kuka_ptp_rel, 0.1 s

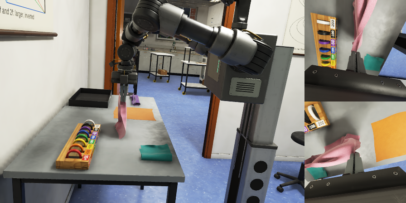R joints 111 16 -118 97 -66 18 -13, 538 -142 192, 0 0 -100, 5 -100 0, 2. L joints 110 3 -114 90 -67 19 90, 529 45 194, 0 0 -100, -100 -5 0, 2. Torso joints 801. Base. Camera 406 1113 464, -1 -97 -25, -100 -1 9

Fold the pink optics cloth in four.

R: PTP_REL {A1 -0.58, A2 0.33, A3 0.09, A4 1.47, A5 0.25, A6 -1.20, A7 1.08}
R: GRIP(0.0)
L: PTP_REL {A1 -0.61, A2 0.13, A3 -0.07, A4 1.39, A5 0.45, A6 -1.20, A7 1.19}
L: GRIP(0.0)
